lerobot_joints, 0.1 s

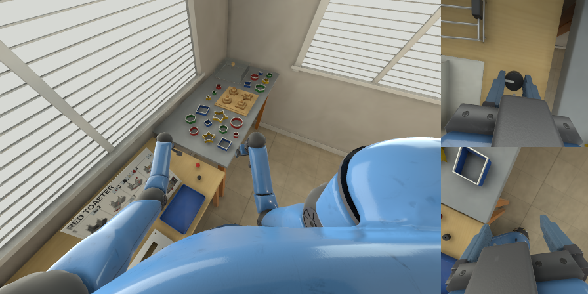R joints 9 0 117 0 -100 -1, 479 -276 162, 29 -4 -96, -13 -99 1, 94. L joints -9 31 57 -16 -76 55, 661 181 73, 25 24 -94, 69 -73 0, 35. Torso joints 760. Base. Camera 99 -20 874, 54 -15 -83, -27 -96 0
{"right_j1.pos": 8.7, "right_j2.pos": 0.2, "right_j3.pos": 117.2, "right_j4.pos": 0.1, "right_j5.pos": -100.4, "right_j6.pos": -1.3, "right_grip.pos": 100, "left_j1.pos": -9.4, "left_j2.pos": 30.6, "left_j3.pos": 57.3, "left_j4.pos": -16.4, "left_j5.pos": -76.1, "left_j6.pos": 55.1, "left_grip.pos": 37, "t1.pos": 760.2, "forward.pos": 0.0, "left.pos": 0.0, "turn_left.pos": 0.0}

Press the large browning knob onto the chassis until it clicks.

{"right_j1.pos": 8.6, "right_j2.pos": 0.3, "right_j3.pos": 117.1, "right_j4.pos": 0.1, "right_j5.pos": -100.4, "right_j6.pos": -1.3, "right_grip.pos": 100, "left_j1.pos": -7.1, "left_j2.pos": 31.7, "left_j3.pos": 64.7, "left_j4.pos": -14.3, "left_j5.pos": -83.7, "left_j6.pos": 46.8, "left_grip.pos": 27, "t1.pos": 760.2, "forward.pos": -0.1, "left.pos": 0.2, "turn_left.pos": 0.0}
